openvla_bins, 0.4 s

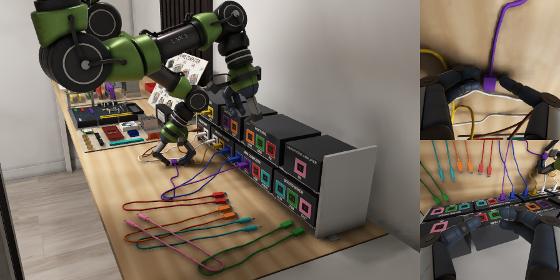R 81 -48 937, 7 78 63, -45 -54 71, 27, tips 0 -22 129, 12 22 131, -12 22 131. L -115 82 1255, -2 92 40, -97 9 -24, 29, tips 0 24 129, 12 -23 130, -12 -23 131. Base. Camera 1305, 0 -93 -36

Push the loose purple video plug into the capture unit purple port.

128 128 128 128 128 128 56 128 128 128 128 128 128 128 128 128 127 125 127 128 128 128 59 128 128 128 128 129 127 128 128 128 128 128 128
